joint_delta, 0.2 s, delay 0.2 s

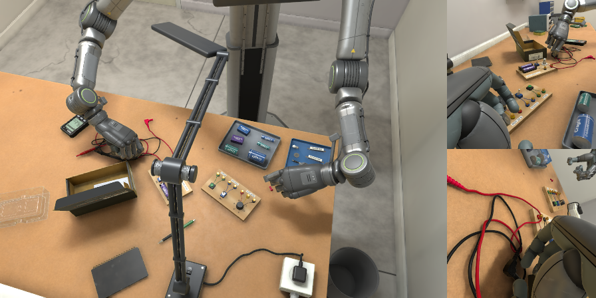R joints -9 49 93 87 -57 -97, 464 -526 13, 38 -9 -92, 26 96 1, 8, tips 20 37 128, 21 75 130, 8 52 88, -12 48 79, -25 46 71. L joints 41 -1 55 59 -94 -50, 620 -20 95, -45 -29 -85, -27 95 -18, 27, tips 19 -24 128, 19 -87 130, 8 -52 88, -12 -48 78, -26 -47 71. Torso joints 942. Camera 1065 -216 960, -54 3 -84, 8 100 -1

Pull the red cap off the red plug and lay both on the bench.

R510482471497497477501t500500501i499500500m500500500r500500500l500500500 L500500499500500500501t500500500i501500500m500500500r500501499l500500499
